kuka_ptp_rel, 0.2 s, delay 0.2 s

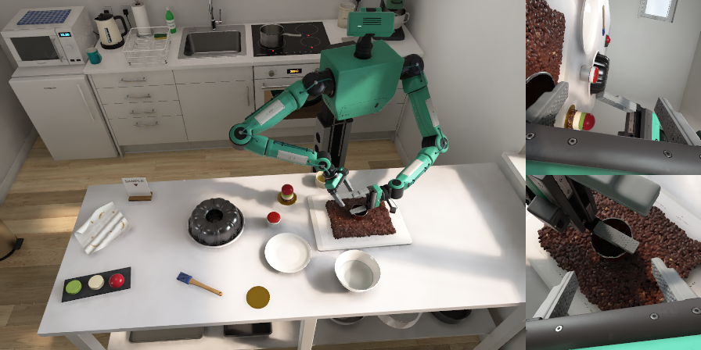R joints 47 69 -75 131 45 -45 28, 469 -216 116, 45 43 -78, 68 -74 -1, 92. L joints 40 13 -69 84 124 -26 6, 526 -206 126, 4 -100 -7, -1 -7 100, 108. Torso joints 796. Base. Camera 1437 -870 1443, -66 18 -73, 29 96 -2

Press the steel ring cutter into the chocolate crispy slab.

R: PTP_REL {A1 0.04, A2 -0.01, A3 0.00, A4 -0.07, A5 0.12, A6 0.03, A7 -0.09}
L: PTP_REL {A1 -0.10, A2 -0.23, A3 0.20, A4 -0.46, A5 0.07, A6 -0.29, A7 -0.29}
L: GRIP(110.0)
